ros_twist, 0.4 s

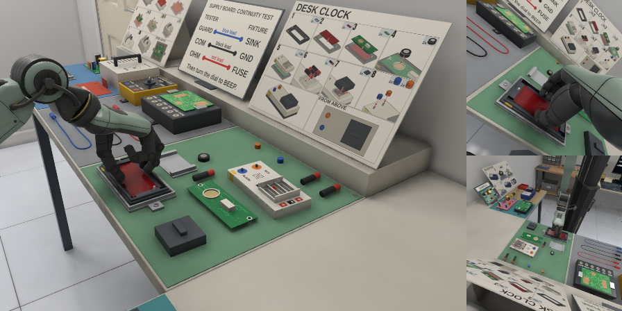R 211 352 35, 4 7 -100, 45 89 8, 38, tips 19 28 148, 30 86 150, 8 85 149, -13 48 79. Base. Camera 712 -220 439, -38 80 -45, 90 43 0

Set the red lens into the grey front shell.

twist: {linear: {x: 0.001, y: 0.001, z: 0.009}, angular: {x: 0.00, y: 0.00, z: 0.00}}
gripper: {position: 0.049}
thumb: {thumb_x: 0.001, thumb_y: -0.011, thumb_z: 0.000}
index: {index_x: 0.002, index_y: 0.002, index_z: 0.002}
middle: {middle_x: 0.000, middle_y: 0.005, middle_z: 0.001}
ring: {ring_x: 0.000, ring_y: 0.000, ring_z: 0.000}
cmd_vel: {linear: {x: 0.000, y: 0.000}, angular: {z: 0.000}}
